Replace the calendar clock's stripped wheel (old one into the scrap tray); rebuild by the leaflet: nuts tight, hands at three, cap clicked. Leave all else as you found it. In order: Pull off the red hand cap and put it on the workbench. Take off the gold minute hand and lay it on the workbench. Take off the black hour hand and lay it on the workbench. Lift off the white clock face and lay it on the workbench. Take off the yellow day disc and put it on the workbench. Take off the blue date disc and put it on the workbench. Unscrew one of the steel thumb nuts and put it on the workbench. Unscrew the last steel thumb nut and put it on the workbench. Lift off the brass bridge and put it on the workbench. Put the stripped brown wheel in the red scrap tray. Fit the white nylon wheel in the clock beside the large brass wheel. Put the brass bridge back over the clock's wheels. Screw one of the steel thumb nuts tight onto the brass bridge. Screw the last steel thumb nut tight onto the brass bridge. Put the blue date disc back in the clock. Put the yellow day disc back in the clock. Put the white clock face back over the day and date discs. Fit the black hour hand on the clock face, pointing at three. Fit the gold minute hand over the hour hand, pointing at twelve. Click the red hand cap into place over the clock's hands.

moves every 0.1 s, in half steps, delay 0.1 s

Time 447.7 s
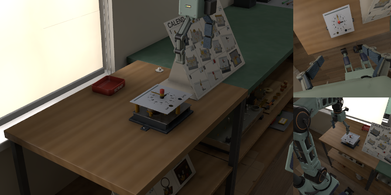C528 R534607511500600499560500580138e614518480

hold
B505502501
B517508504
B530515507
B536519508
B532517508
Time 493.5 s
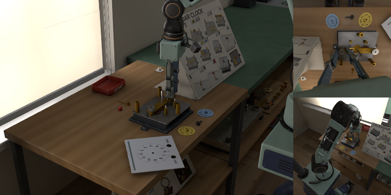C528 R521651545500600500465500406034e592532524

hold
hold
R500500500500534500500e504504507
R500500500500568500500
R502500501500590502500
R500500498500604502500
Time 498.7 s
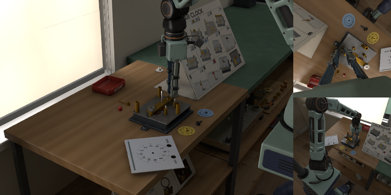C528 R522651545500600500532500405024e566529489

R497498497500386500500
R497498495500388500500
R499498494498386500500
R499498494498384500500
R499498494498386499500
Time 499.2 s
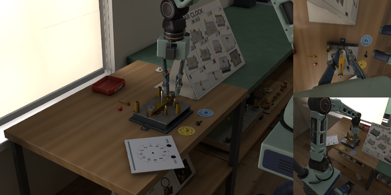C528 R521651545500600501598500482024e571528495

R501498494500388498500
R501498494500386498500
R501498496500386498500
R503498495499388496500
R503498495499386496500
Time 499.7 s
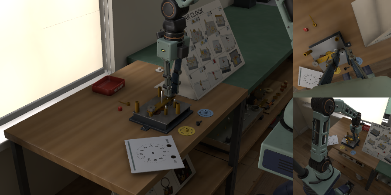C528 R521651545499600500564500577024e575527500

R503498497501386498500
R503498497501388498500
R504498499501386498500
R504498499501388498500
R504498499500388498500
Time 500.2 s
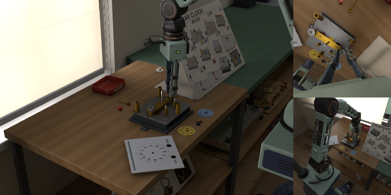C528 R521651545500600500464500593024e578527504

R504498501500388498500
R502500501501386498500
R502500501501388498500
R500500502500388498500
R501500504500388498500
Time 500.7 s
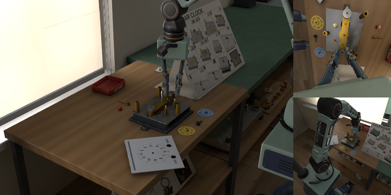C528 R521651544500600500401500514024e582527509

R500500502501388498500
R499500502502390500500
R499500502501392498500e519508528
R499500502501412498500e526514541
R499500502500436500510e536522557
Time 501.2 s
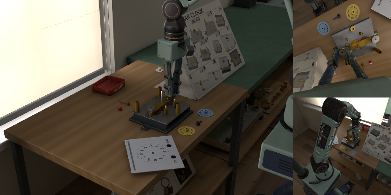C528 R521651544500600500439500421024e586529515

R499500502500466502500e529518544
R498500500
R497500497500500500500
hold
hold
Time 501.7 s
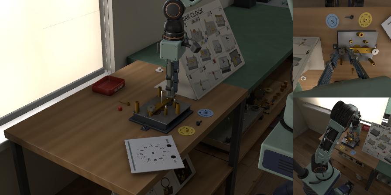C528 R521651545500600500465500406034e592532523

hold
R500500500500534500500e504502507
R500500500500568500500
R500500502500592500500
R500500500500604502500
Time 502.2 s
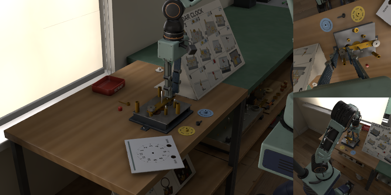C528 R521651545500600500436500424034e591532524

R500500500500610502500
R502498500500612502500
R500498500500612502500
R500500500500610500500
R500500500498610500500
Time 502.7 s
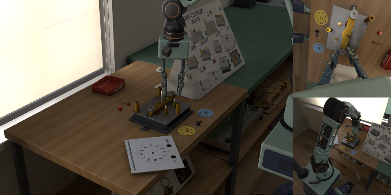C528 R521651545500600500402500518034e587529516

R500500500500610502500
R500500500500610500500
R500500498500610500500
R500498500500612502500
R500498500500610502500
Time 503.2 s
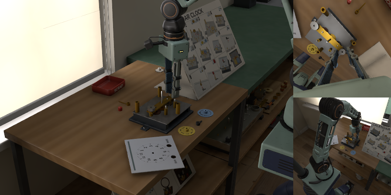C528 R521651545500600500467500594034e583528510

R500500500500610500500
R500502500498610500500
R500500500500610502500
R500500500500610502500
R500500498500612500500
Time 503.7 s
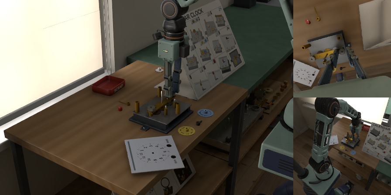C528 R521651545500600500566500575034e579527505

R500500500498612500500
R500500500500612502500
R500500500500610500500
R500500498500610500500
R500500500500610502500
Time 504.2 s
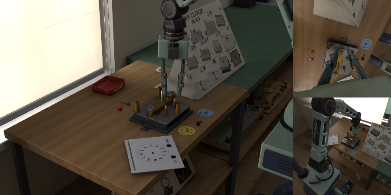C528 R521651545500600500598500479034e575527500

R500500500500612502500
R500500500498612500500
R500500500498610500500
R500500500500610500500
R500500500500612500500
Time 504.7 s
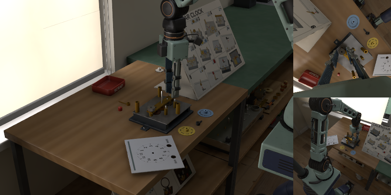C528 R521651545500600499530500405034e572528496

R500500500500610500500
R500500500500610500500
R500502498500606500500
R501502498500588500500e468512462
R502502500500562500466e452522446
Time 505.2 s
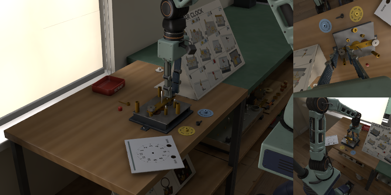C528 R521651545500600499434499425034e567529491

R498500500500532500500e463520457
hold
hold
R498498500502500500500
hold
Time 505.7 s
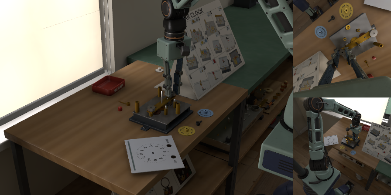C528 R521651545500600500419500441024e560532483

hold
hold
R498498500500466500500e495502497
R498498500500430500500
R498498500500408500500
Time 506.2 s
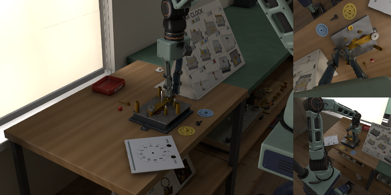C528 R521651545500600500430500428023e560532482

R498498499500394500500
R498498499500388500500
R498498499500386500500
R497498497500386500500
R497498497500386500500
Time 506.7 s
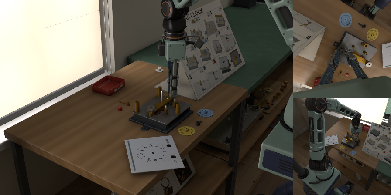C528 R522651545500600500522500402023e565530488

R497498497500386500500
R497498497500386500500
R497498495498388500500
R499498494498386500500
R499498494498388500500
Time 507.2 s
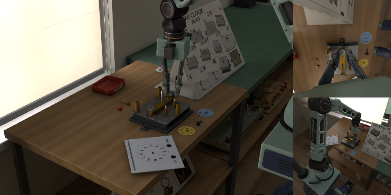C528 R521651545500600500596500472023e570528494

R500498498500388500500
R500498498500388500500
R500498498500388498500
R500498498500388498500
R500498498500388498500
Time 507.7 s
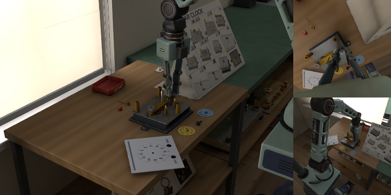C528 R521651545500600500571500571022e574527499

R501498498500388498500
R501498498500390498500
R501498498502390500500
R500498498502388500500
R500498498501388498500
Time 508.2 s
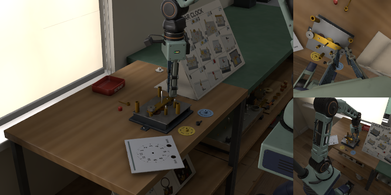C528 R521651545499600500474500596022e578527503

R500498500501388498500
R500498500500390498500
R500498500500390500500
R500498500500388500500
R500498500500390498500
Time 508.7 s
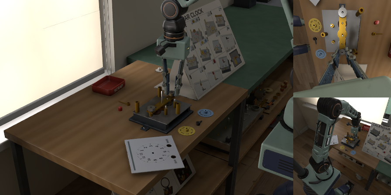C528 R521651545500600500403500524022e581527508

R500498500501390498500
R500498500501388498500
R500498500500390498500
R500498500500394498500e520508530
R500500500500412498500e529512543
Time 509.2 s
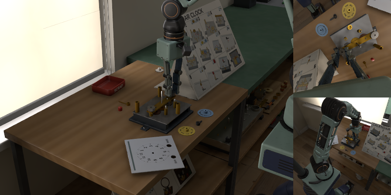C528 R521651545500600500431500428022e585528513

R500500500500436498512e537522559
R500500500500466500500e530518546
R500500500
hold
hold
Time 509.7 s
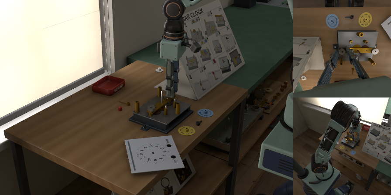C528 R521651545500600500465500406034e592532523

hold
R500500500500532500500e503504505
R500500500500568500500
R500500500500592500500
R500500498500604502500
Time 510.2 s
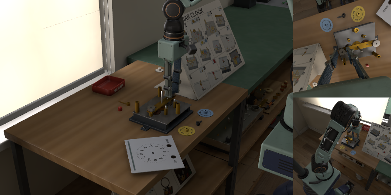C528 R521651545500600500435500424034e592532523

R500500500500610502500
R500498500500612502500
R500498500500610502500
R500500500498610500500
R500500500498610500500
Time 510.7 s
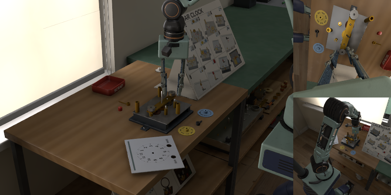C528 R521651545500600500402500517034e587529516

R500500500500612500500
R500498500500612502500
R500500500500612502500
R500500500500612500500
R500500500500610500500
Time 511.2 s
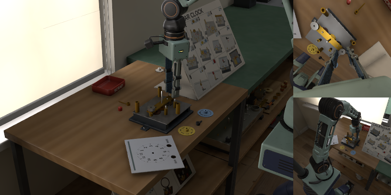C528 R521651545500600500468500595034e583528510

R500500500500610500500
R500500500500612502500
R500500500500612502500
R500500500498610500500
R500500500498608500500
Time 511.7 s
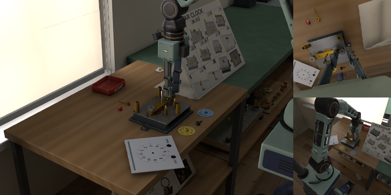C528 R521651545500600500566500575034e579527505

R500500500500610500500
R500500498500612502500
R500500498500612502500
R500500500500612500500
R500500500500612500500
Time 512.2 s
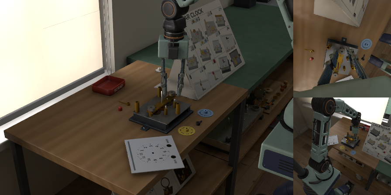C528 R521651545500600500598500479034e576527500

R500500500500612500500
R502500500500612500500
R500500500500612502500
R500500500500610502500
R500500500500610500500
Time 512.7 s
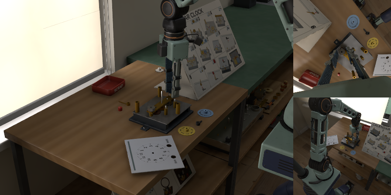C528 R521651545500600500530500404034e572527496

R500500500500612500500
R500500500500612500500
R500500498500606500500
R500502498500588500500e467512465
R502502500500564500466e450522446
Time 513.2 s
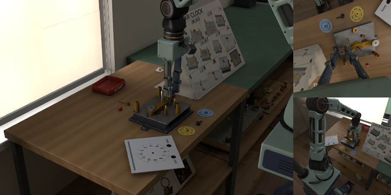C528 R521651545500600500434500425034e567529490

R500500500500534500500e461520456
hold
hold
hold
hold
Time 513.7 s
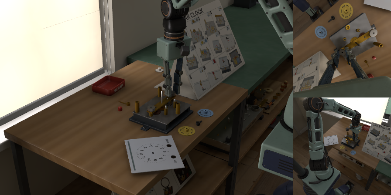C528 R521651545500600500419500441024e560532483

hold
hold
R498500500500466500500e495502495
R498500500500428500500
R498500500500404500500
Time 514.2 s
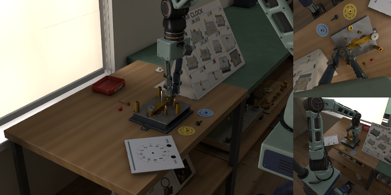C528 R521651545500600500431500427024e560532482

R498500499500392500500
R498500499500384500500
R498500499500382500500
R497500497500384500500
R497498497500384500500
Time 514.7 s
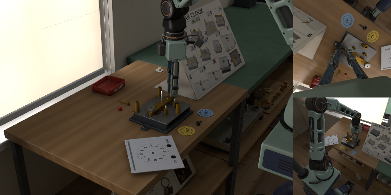C528 R522651545501600500528500404024e565530488

R497498497498384500500
R497498495498382500500
R497498495498382500500
R499498494498382500500
R499498494500382498500
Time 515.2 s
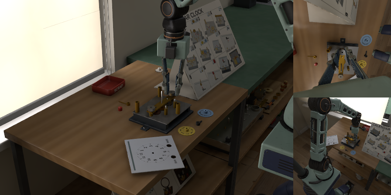C528 R521651545500600501598500482024e570528494

R501498494500382498500
R501498494498384499500
R501498494500384498500
R503498495500382498500
R503498495499382496500
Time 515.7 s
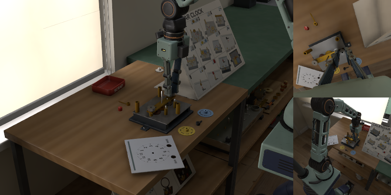C528 R521651545499600501560500580024e575527499

R503498497501384496500
R503498497501384498500
R504498499500382498500
R504498499500382498500
R504498499501382498500
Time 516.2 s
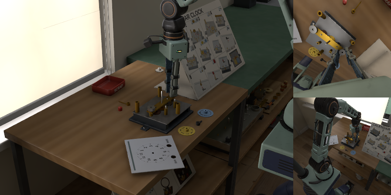C528 R521651545500600500455500589023e578527504

R504498501501384498500
R502500501501384498500
R502500501500384498500
R501500504500384498500
R501500504501384498500
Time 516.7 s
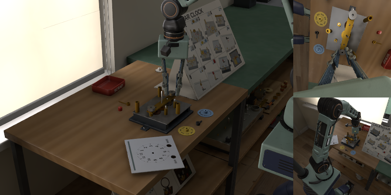C528 R521651544500600500400500499023e582527509

R500500502502384500500
R499500502500388500500
R499500502500408500500
R499498502500434500500e515506521
R499496502500466500500
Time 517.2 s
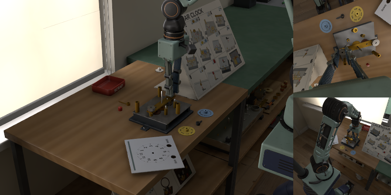C528 R521651544500600500444500417023e586529514

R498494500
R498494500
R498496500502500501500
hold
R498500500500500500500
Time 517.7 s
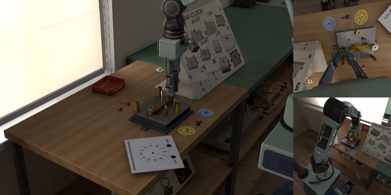C528 R521650545500600500453500412023e588529516

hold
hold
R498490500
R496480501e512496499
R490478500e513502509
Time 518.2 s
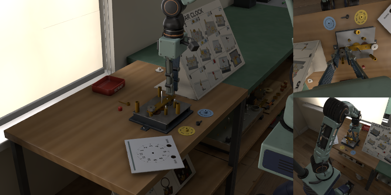C528 R521648545500600500453500412023e588529516

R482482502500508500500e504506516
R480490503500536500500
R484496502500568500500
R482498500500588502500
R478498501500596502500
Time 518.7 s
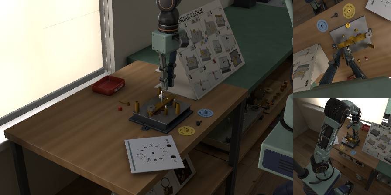C528 R517645545500600500425500434010e587529517

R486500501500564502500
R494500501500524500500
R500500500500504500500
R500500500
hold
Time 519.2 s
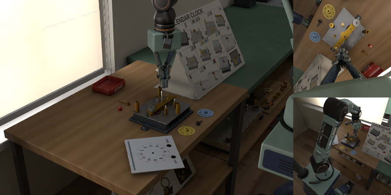C528 R514645545500600500406500467000e584530515

R500500500500504500531
R500500498500520500500
R498500499500540500500
R497500497500566500500
R495500497500586500500
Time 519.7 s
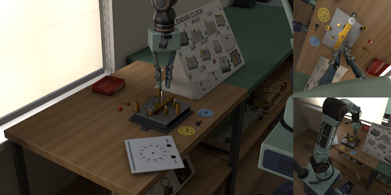C528 R514645545500600500401500489024e583529514

R495498497500594502500
R495498497500596502500
R495498495500598502500
R495500495500600500500
R495500495498598500500
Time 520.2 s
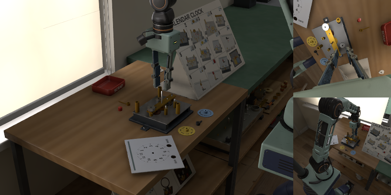C528 R512644544500600500430500572031e579528509

R495502497499598502500
R495502497500598502500
R495502497500598500500
R495502497500598500500
R497502497500594500500
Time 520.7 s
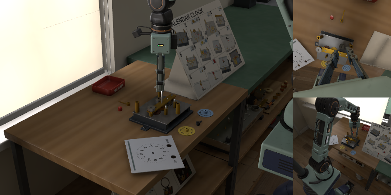C528 R511645543500600500517500599031e576528505

R497502497500580500500
R498504499500560500500
R498512499500532500500
R500516498500510500500
R500512498
